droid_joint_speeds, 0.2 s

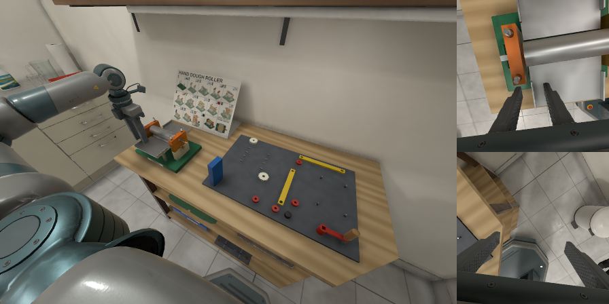R joints 76 80 -53 127 -77 110 -88, 405 -444 185, 0 0 -100, -69 -72 0, 128. L joints 94 95 -87 106 -88 97 10, 400 639 111, 0 0 -100, -1 -100 0, 42. Torso joints 613. Base. Head 29 44. Camera 125 41 542, 63 35 -70, 49 -87 0

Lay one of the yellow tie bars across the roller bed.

[0.00, 0.00, 0.00, 0.00, 0.00, 0.00, 0.00, 0.00, 0.16, -0.12, 0.34, 0.04, 0.15, 0.48, 0.19, 0.67, 0.000, 0.000, 0.000, 0.00, 0.00, 0.00]
